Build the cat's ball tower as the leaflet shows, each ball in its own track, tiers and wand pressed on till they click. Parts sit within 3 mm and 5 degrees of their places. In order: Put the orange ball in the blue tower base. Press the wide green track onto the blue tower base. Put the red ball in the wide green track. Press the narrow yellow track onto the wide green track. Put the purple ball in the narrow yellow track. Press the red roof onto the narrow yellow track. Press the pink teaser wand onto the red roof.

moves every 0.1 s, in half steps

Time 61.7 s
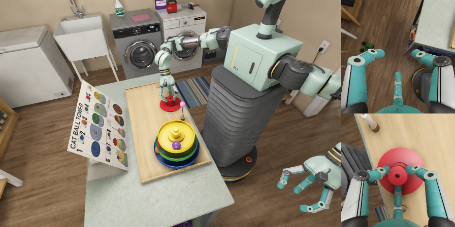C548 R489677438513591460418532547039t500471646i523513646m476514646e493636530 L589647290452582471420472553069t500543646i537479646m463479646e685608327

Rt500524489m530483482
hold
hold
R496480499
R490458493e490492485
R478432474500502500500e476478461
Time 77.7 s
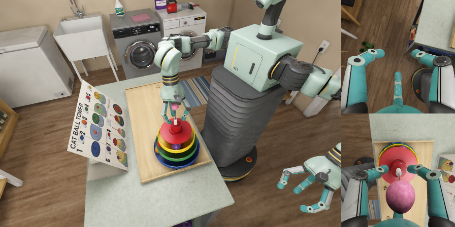C548 R497631360507595471404514523048t500467647i528516647m472516647e495597445 L589647289452582471420472553069t500543646i537479646m463479646e685608327

R485464568t500497500i503502500m497502500
R481464587t500491500i508505500m492504500
R477466603t500497500i503502500m497502500
R476470610t500491500i508505500m492505500
R475472608t500497500i503502500m497502500e470496587
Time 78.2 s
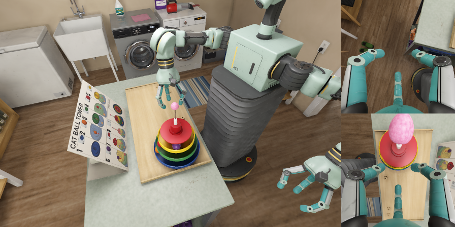C548 R492624379507595470404514523068t500458647i536521647m464521647e489594460 L589647290452582471420472553069t500543646i537479646m463479646e685608327

R480476591t500493500i507504500m493504500
R485482571t500495500
R491488544
Rt500498500
hold
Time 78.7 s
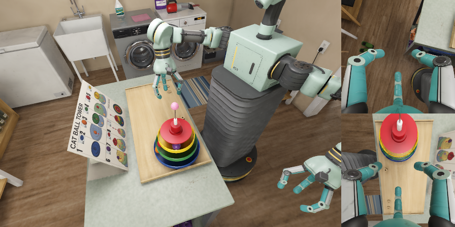C548 R489622389507595471404514523080t500452647i541524647m459524647e485593471 L589647290452582471420472553069t500543646i537479646m463479646e685609327

hold
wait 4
R500496506
hold
hold
R502498504
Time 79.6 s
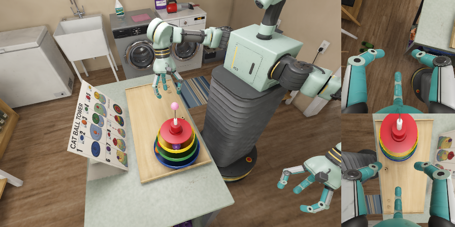C548 R489622390507595471404514523080t500452647i541524647m459524647e485593472 L589647290452582471420472553069t500543646i537479646m463479646e685609327

hold
hold
hold
hold
hold
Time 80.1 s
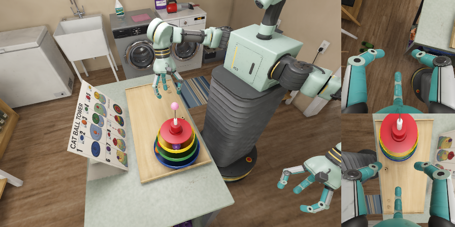C548 R489622390507595471404514523080t500452647i541524647m459524647e485593472 L589647290452582471420472553069t500543646i537479646m463479646e685609327

done
